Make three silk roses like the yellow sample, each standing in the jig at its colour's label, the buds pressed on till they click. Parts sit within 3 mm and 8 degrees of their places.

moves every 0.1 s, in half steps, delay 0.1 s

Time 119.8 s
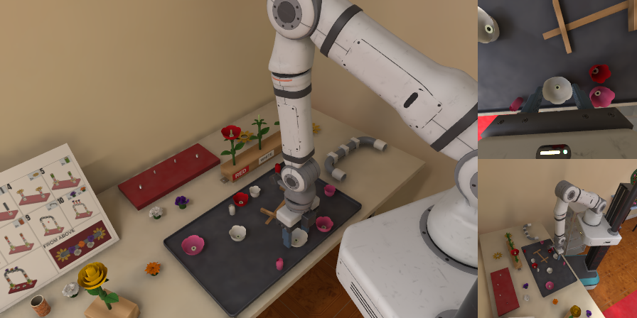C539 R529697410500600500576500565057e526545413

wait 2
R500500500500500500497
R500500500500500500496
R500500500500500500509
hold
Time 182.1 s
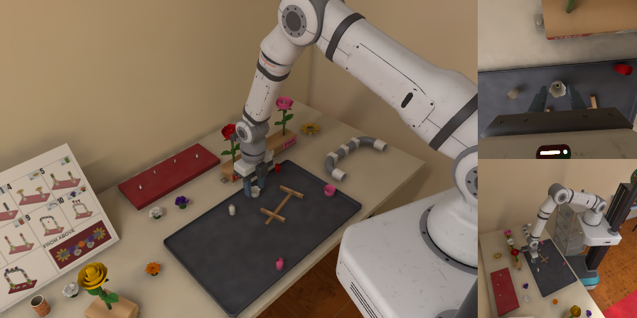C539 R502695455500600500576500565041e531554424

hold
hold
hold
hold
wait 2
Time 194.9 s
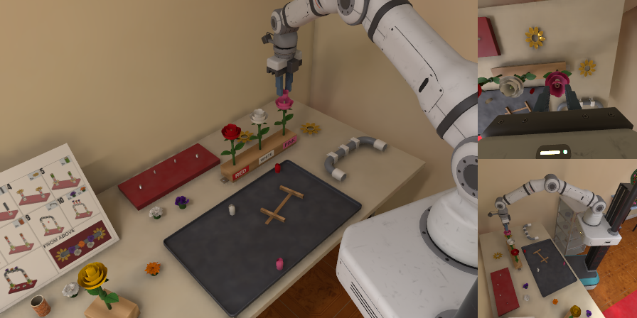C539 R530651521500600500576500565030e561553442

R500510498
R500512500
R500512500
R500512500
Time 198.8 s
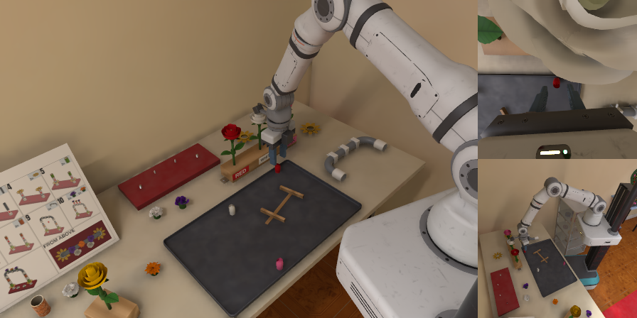C539 R522689482500600500569500572039e549553436

R498534498
R498526500500500500497
R500512500
R500504498500500500497
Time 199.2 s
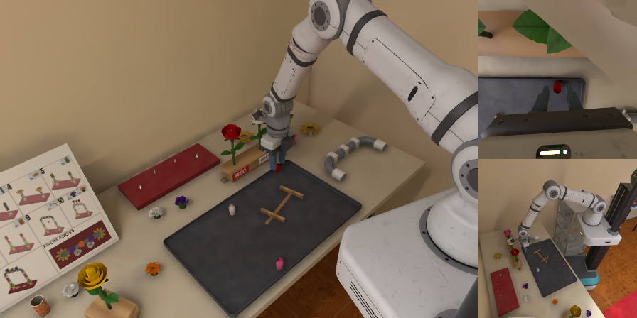C539 R522695481500600500569500572032e547558438

R500500500
R500500500500500500497
hold
R500498500500500500497
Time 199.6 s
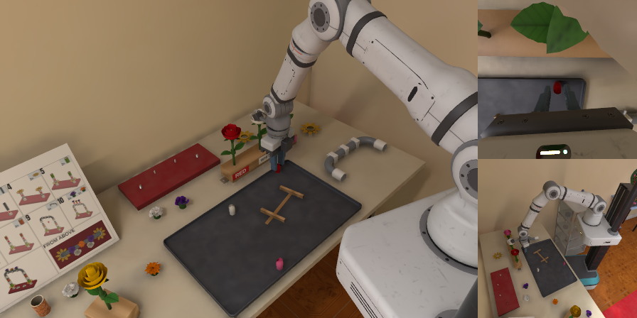C539 R522695481500600500569500572026e547558438

hold
R500498500500500500497
hold
R500500500500500500497
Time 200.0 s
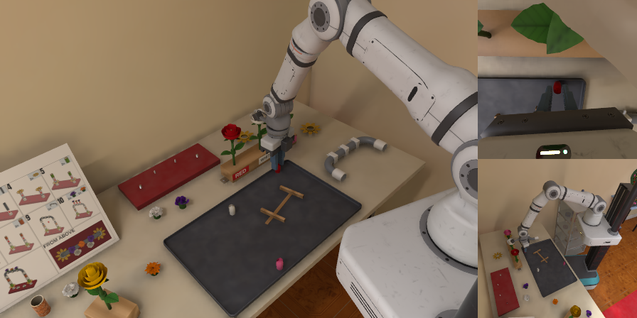C539 R522695481500600500569500572020e547558438

hold
R500500498500500500497
hold
R500500500500500500497
R500500500500500500497
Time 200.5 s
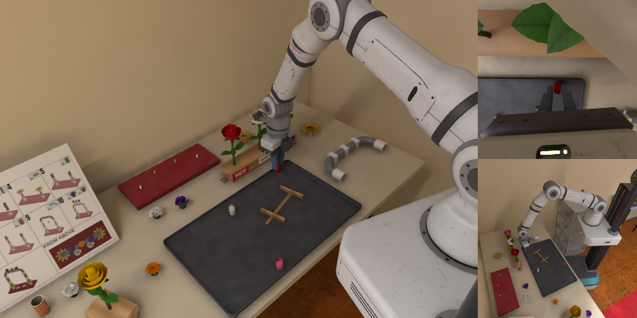C539 R522695481500600500569500572017e547558438

R500500500500500500497
R500494500
R500468500500500500497
R500436500
R498408500500502500500
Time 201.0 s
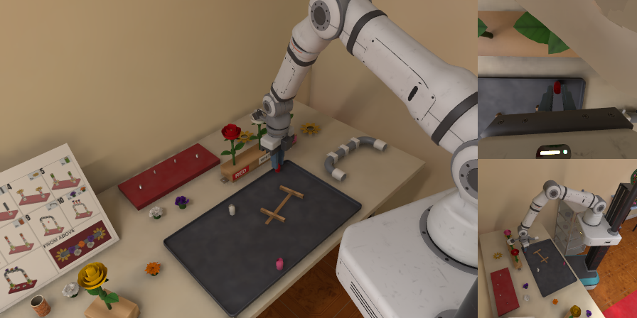C539 R522693481500600500569500572017e548556437

R494394500500504500500
R480392502500506500500
R464396503500506500500
R446406504500506500500
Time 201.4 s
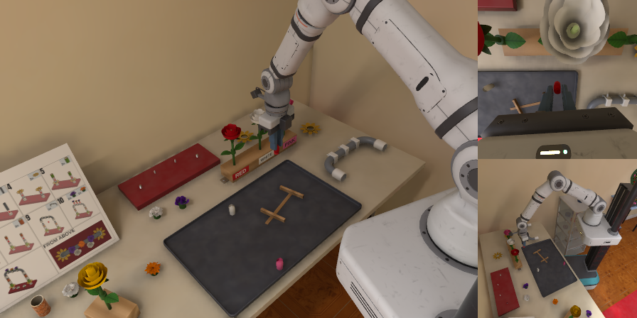C539 R520672482500600500571500571017e550542431

R433414505500504500500
R425420506500504500500
R421424508500506500500
R413440509498506500500
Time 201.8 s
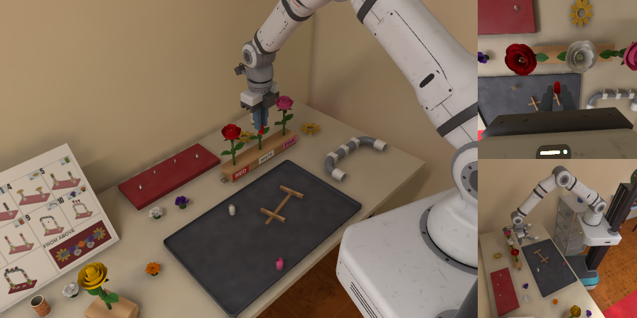C539 R507654483500600500573500568017e547535424

R407460509500504500500
R417490508500504500500
R437508505
R466512503
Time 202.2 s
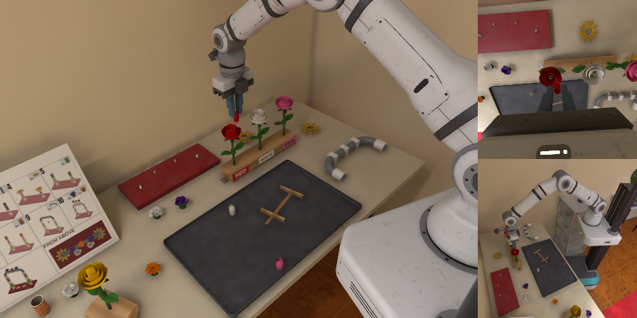C539 R489645484501600500576499565017e540539422

R488504503500500502500
hold
hold
hold
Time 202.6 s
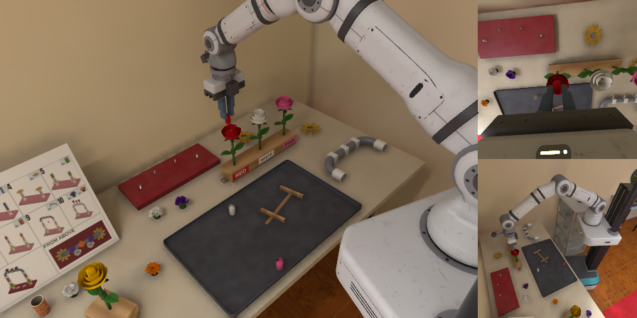C539 R485647485500600500576500565017e538543423

R502504496
R507506492
R507506492
R507506492
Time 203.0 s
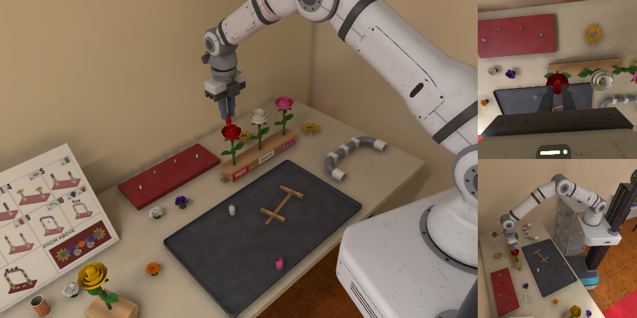C539 R486648484500600500576500565017e538543423

R507506492
R504508494
R502510496
R502510498
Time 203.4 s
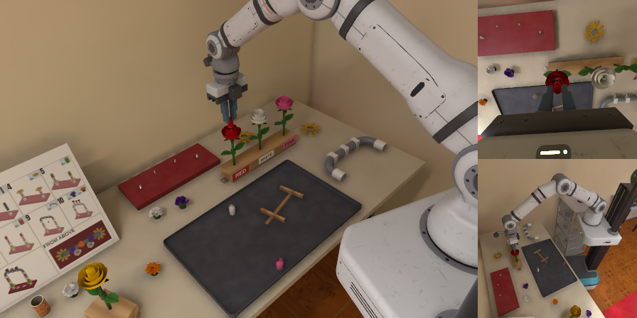C539 R487649483500600500576500565017e538542423

R502510498
R502510498
R500512500
R500512500
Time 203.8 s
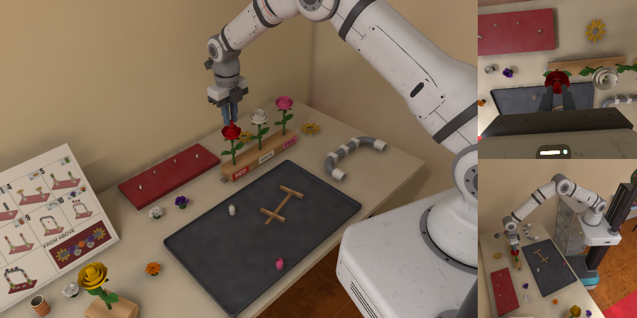C539 R487651483500600500576500565017e538543423

R500512500
R500510500
R500506500
hold
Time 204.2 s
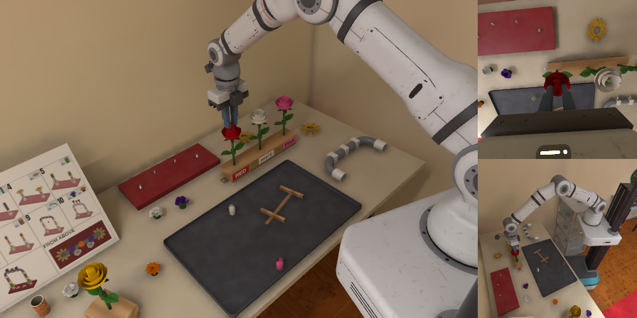C539 R487654483500600500576500565017e537544424

hold
hold
R500498500
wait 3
R500500500
hold
R500498500
R500494500
R500490500
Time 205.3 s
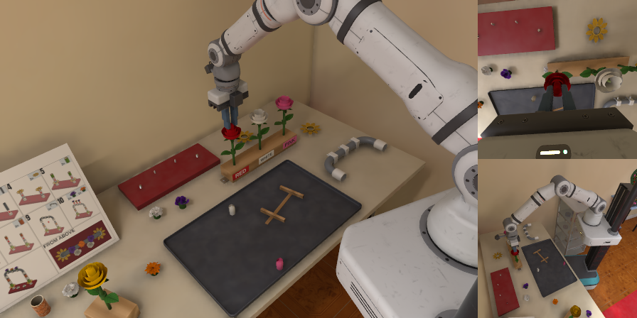C539 R487654483500600500576500565017e537544424

R500490498
hold
hold
R500500500
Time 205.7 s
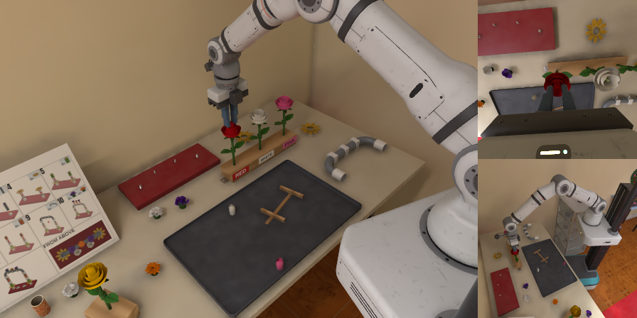C539 R487653483500600500576500565017e538543423

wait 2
R500506500
R500510500
R500508500
hold
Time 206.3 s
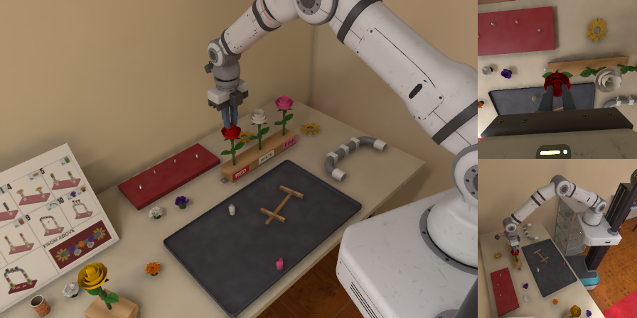C539 R487654483500600500576500565017e537544424

hold
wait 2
R500500500500500500511
hold
hold
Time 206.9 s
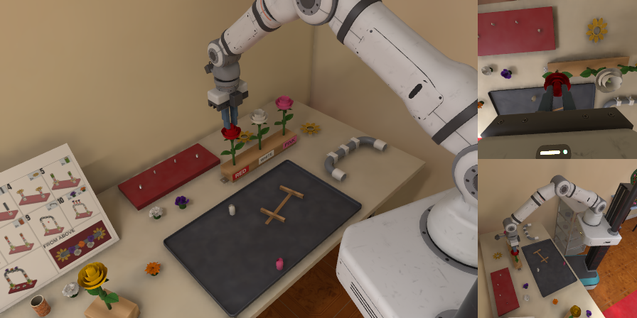C539 R487654483500600500576500565017e537544424

hold
hold
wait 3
R507470492500500500504
R514450481
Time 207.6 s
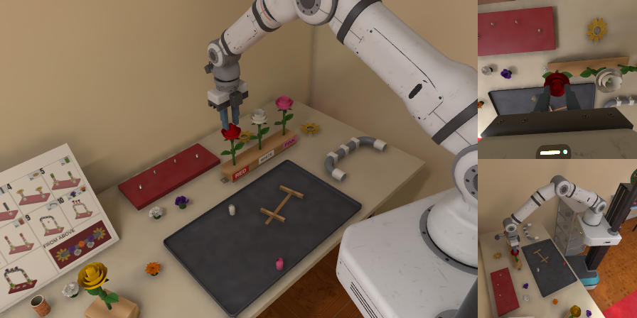C539 R487654483500600500576500565028e537544424

R520470453
R522516425
R511552415
R497566415
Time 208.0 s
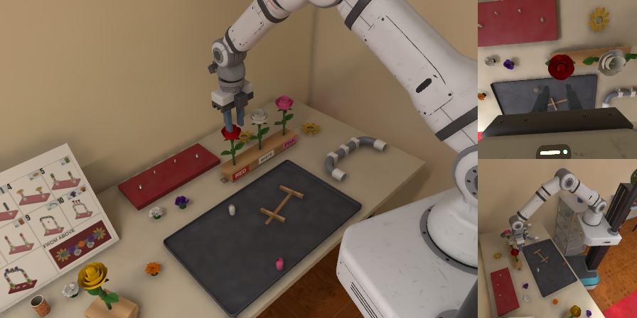C539 R491653470500600500576500565032e539534417

R488572417
R484574419
R484574419
R484574421
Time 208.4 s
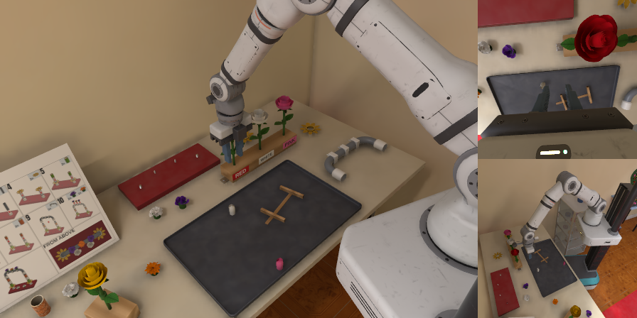C539 R488666455500600500576500565032e534536414

R486578425
R487580433
R492574453
R496560474
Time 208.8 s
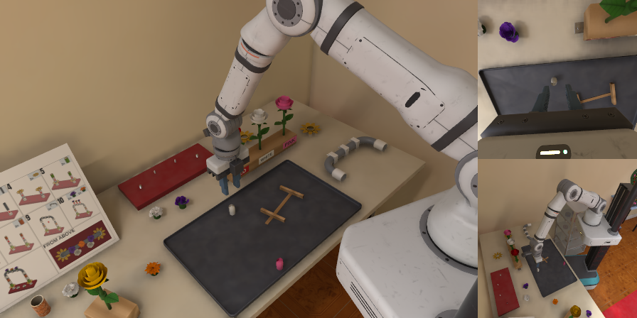C539 R486682440501600500576500565032e525543411

R499534490
hold
hold
hold
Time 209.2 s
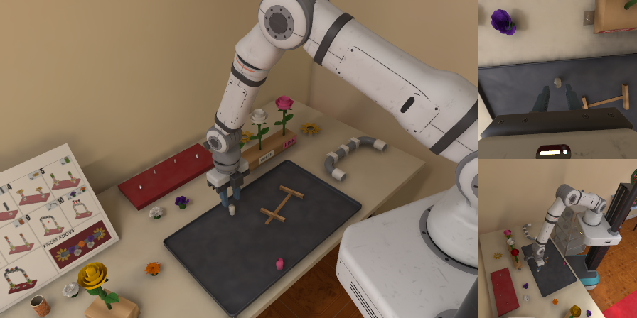C539 R485688438500600500576500565032e522549411

R500516500500500500497
R502532500
R502536500
R500524502
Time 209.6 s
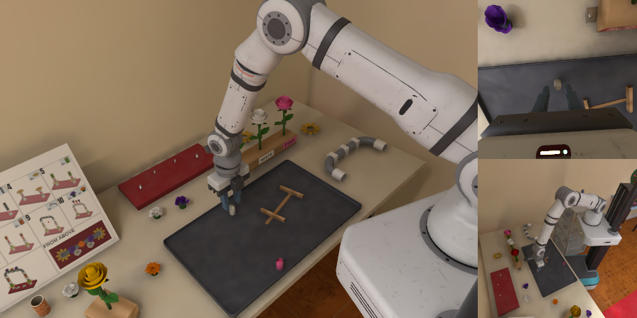C539 R486693438500600500576500565029e521551411

R500512500500500502497
hold
R500500500500500500497
hold
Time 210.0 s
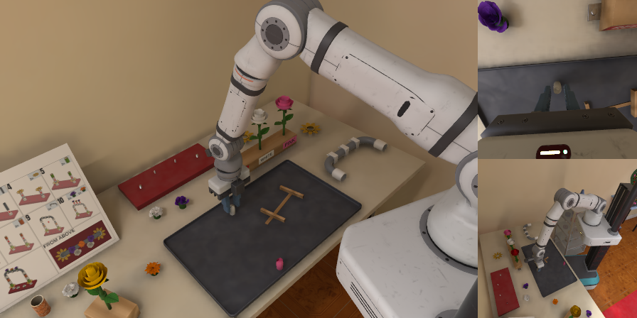C539 R486695438500600500576500565023e520554412

R500500498500500500497
hold
R500500500500500500497
hold
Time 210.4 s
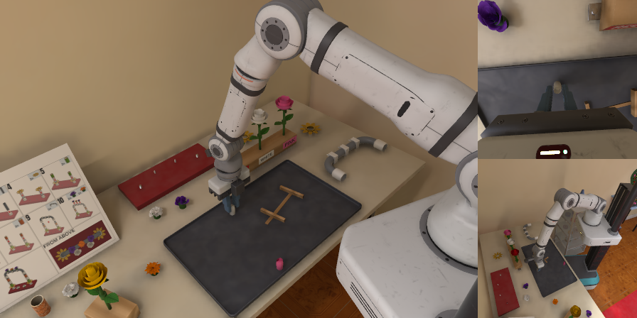C539 R486695438500600500576500565019e520554412

R500500500500500500497
hold
R500498500500500500497
R500498500500500500497
R500500500500500500497
hold
R500482500500500500497
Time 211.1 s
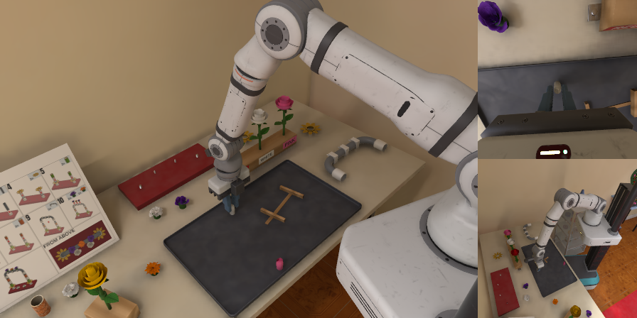C539 R486695438500600500576500565017e520554412

R502450502
R505420512
R510406527
R516408547
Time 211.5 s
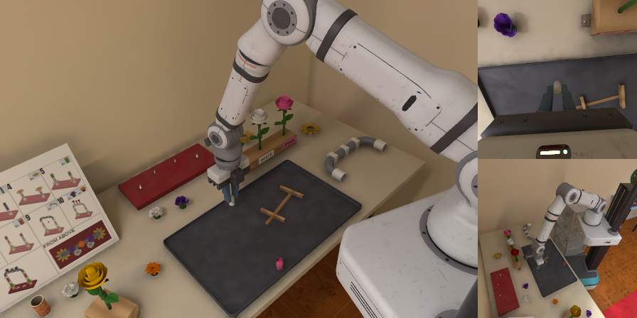C539 R486684440500600500576500565017e523547411

R521416566
R526424578
R526426582
R528428582
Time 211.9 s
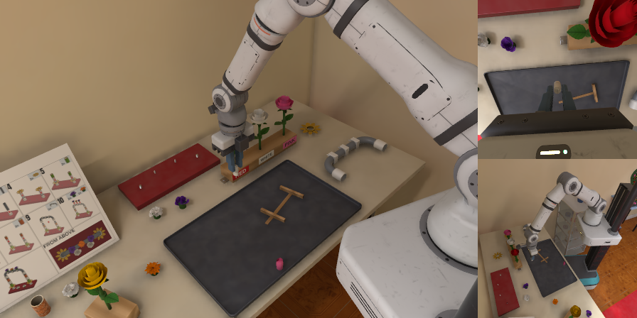C539 R491667453500600500576501565017e532536413

R528428582
R528432582
R528432584
R529440587
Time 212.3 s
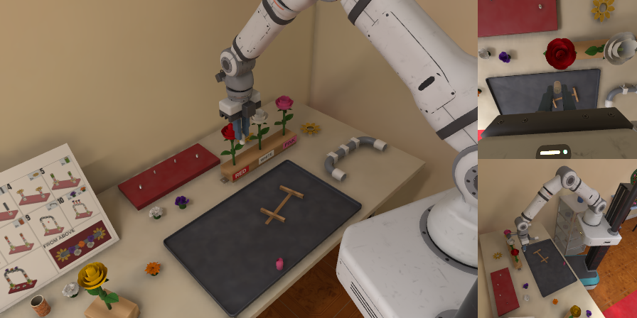C539 R497651473499600500576501565017e543532418

R531454595
R532476599
R534498601
R531510593502500498500
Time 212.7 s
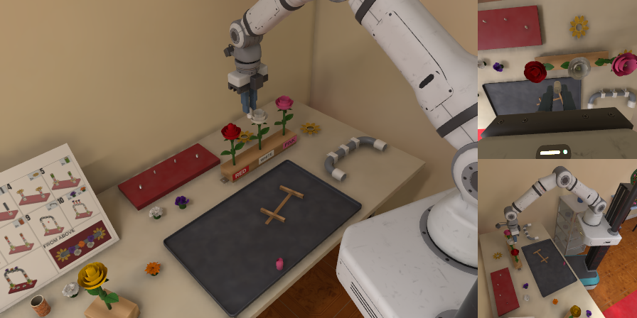C539 R503645493500600499576501565017e548538427

R524516576
R514514547
R506508521
hold
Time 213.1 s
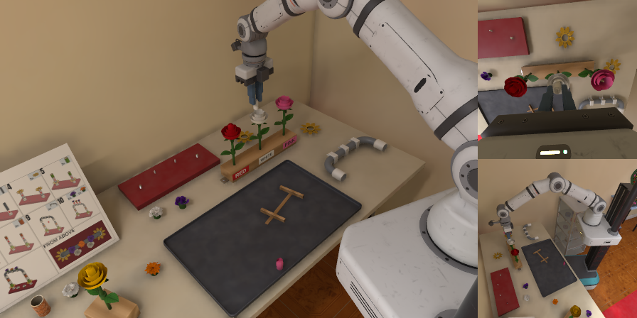C539 R507647504500600500576500565017e549545432

hold
hold
R502500498
R504502494
R507504492
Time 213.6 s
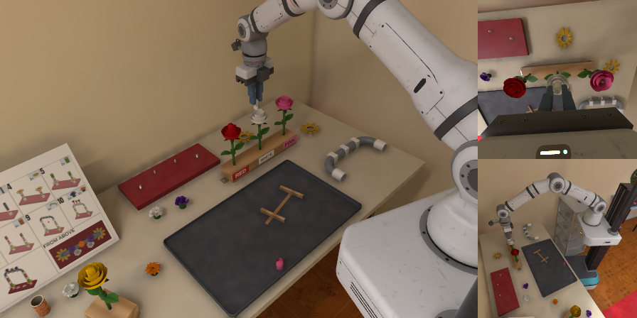C539 R507647504500600500576500565017e549545433

R507506492
R507506492
R507508492
R504510494
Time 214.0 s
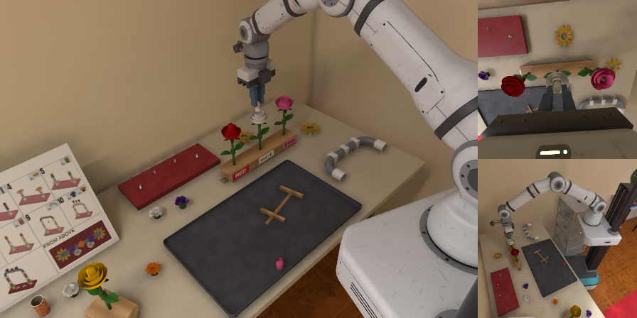C539 R508649502500600500576500565017e549544432

R502510496
R502510498
R500510498
R500512500
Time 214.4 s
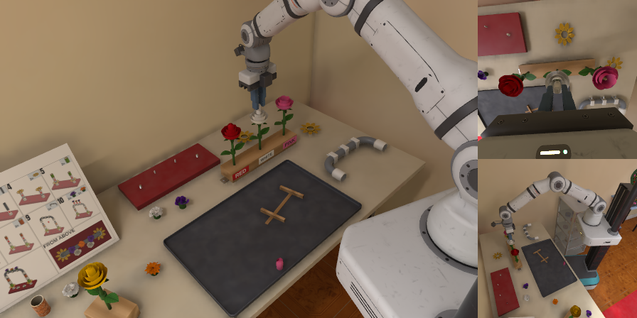C539 R509651501500600500576500565017e549545432

R500512500
R500512500
R500512500
R500510500
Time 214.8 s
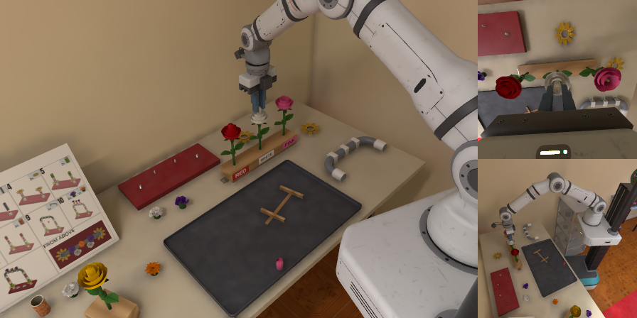C539 R509653501500600500576500565017e549546433

hold
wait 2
R500502500
R500500498
R500496498
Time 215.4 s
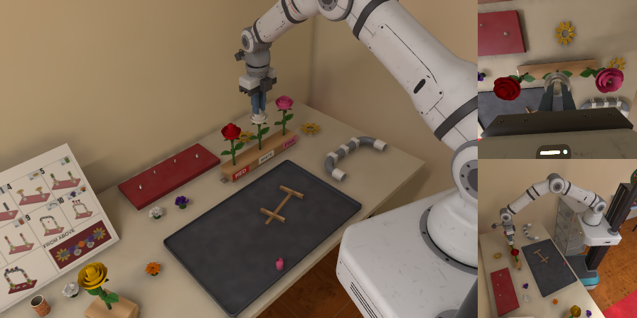C539 R509654501500600500576500565017e549547433

R500492500
R500490500
R500492500
hold
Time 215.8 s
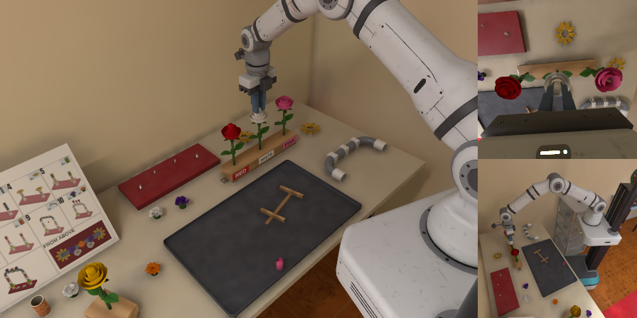C539 R509653501500600500576500565017e549546433

hold
hold
R502506500
R502512500
R502512500
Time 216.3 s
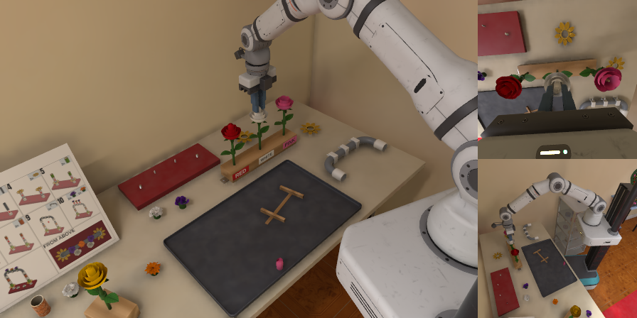C539 R509653501500600500576500565017e549546433

R500504500
hold
hold
R500502500500500500511
hold
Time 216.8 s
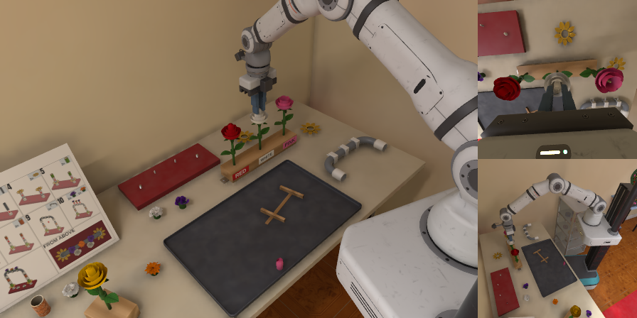C539 R509654501500600500576500565017e549547433

hold
hold
R500498498
hold
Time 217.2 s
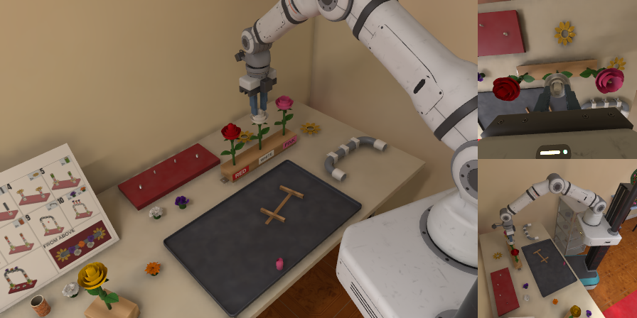C539 R509655501500600500576500565028e549547433

hold
hold
R501470492500500500503
R502448480500498500500
R504458444500492500500
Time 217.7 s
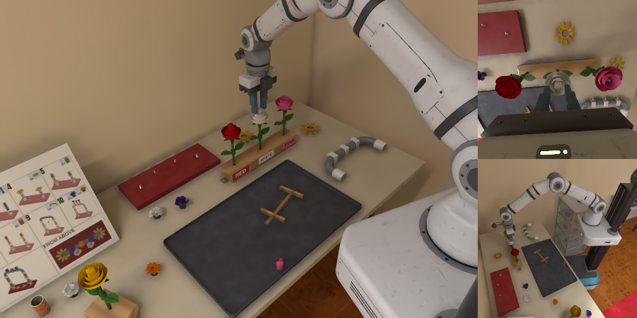C539 R509651501500600500576500565028e549545433

R507494412498488500500
R506520394498486500500
R506528392500486500500
R506532394500486500500
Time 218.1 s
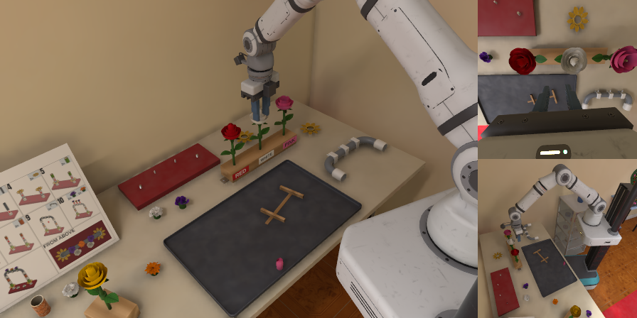C539 R510651483500600500570500571031e550533425

R506534394500486500500
R506536394498486500500
R506534394498486500500
R506534396500486500500
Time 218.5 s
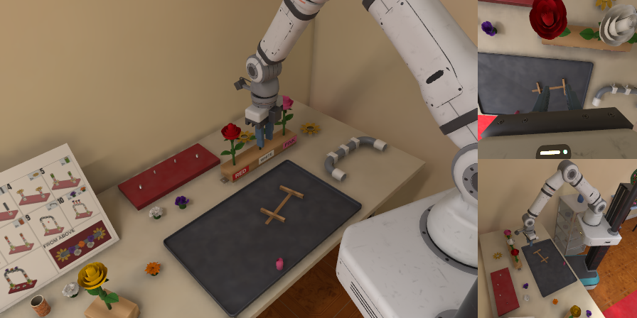C539 R511658461500600500562500578031e548526417

R506534396500486500500
R506536394498486500500
R506536394498486500500
R506534394500486500500
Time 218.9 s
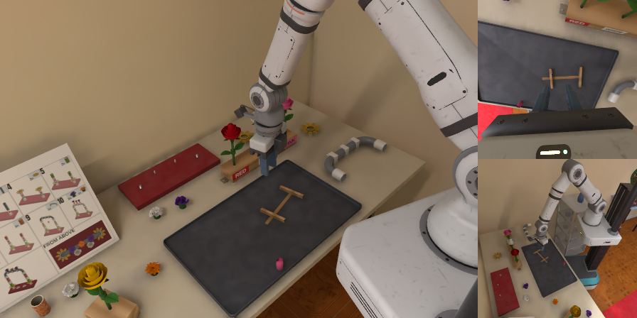C539 R513665439500600500554500584031e543523410

R506534394500486500500
R506534394500486500500
R506536396498486500500
R506534394498486500500
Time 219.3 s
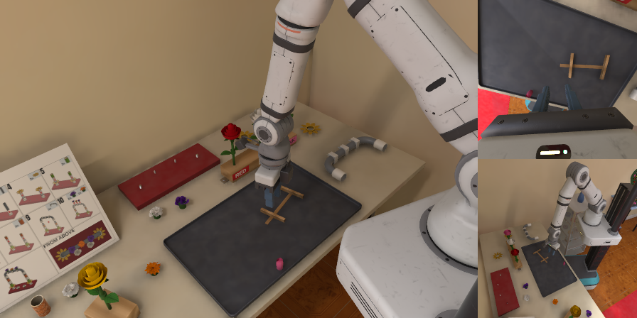C539 R514672418500600501546499589031e536524403

R506536394500486500500
R508542398500486500500
R507548408500488500500
R505552434500492500500
